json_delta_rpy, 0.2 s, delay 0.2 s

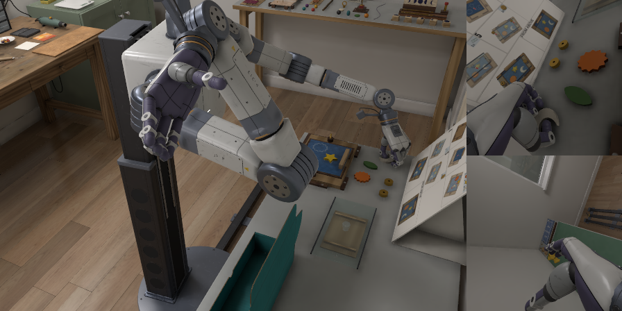R 301 -534 644, 66 -75 5, -62 -58 -53, 96, tips 15 -12 123, 21 106 124, 4 106 125, -13 107 122, -28 104 102. L 632 339 -4, 0 0 -100, -64 77 0, 15, tips 17 -26 107, 17 -68 107, 6 -43 74, -10 -40 66, -22 -39 59. Base. Camera 524 -985 940, -27 76 -59, 95 31 -3

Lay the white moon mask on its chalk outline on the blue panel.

{"left": {"grip": 0.06, "index": {"index_x": 1.1, "index_y": 3.7, "index_z": -0.5}}}
